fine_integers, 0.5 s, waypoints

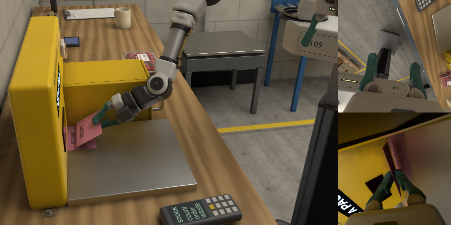R 477 -574 949, 62 -62 -49, -34 34 -87, 1. L 336 -59 1236, 0 0 -100, 0 -100 0, 72. Camera 1154 65 1486, -75 -46 -48, -53 85 3
47679,-57379,94853,-9211,22346,-13154,82,33616,-5947,123602,-31397,-5,32,7200

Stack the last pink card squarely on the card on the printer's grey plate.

48258,-59269,93618,-9211,22347,-13154,0,33628,-5951,123597,-31407,-5,16,7200
